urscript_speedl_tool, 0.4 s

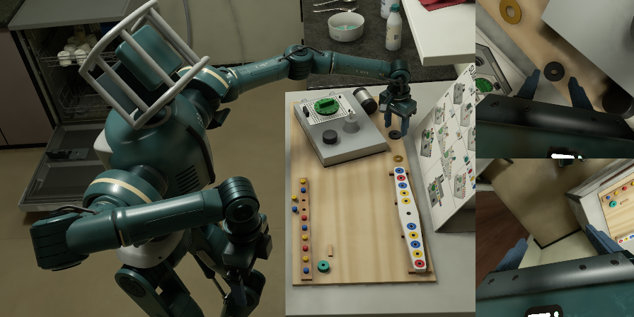R -88 897 671, 0 100 0, 36 0 93, 110. L 351 1196 1419, 1 100 0, -60 0 80, 54. Base. Camera 1236, -9 66 74, 99 13 0

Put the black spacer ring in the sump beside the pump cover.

speedl(in_tool([0.000, 0.000, 0.000, 0.00, 0.00, 0.00]), a=5) # right
rq_move(0) # right
speedl(in_tool([0.011, -0.005, 0.005, -0.02, 0.00, 0.00]), a=5) # left
rq_move(130) # left
set_base([0.000, 0.000, 0.000])
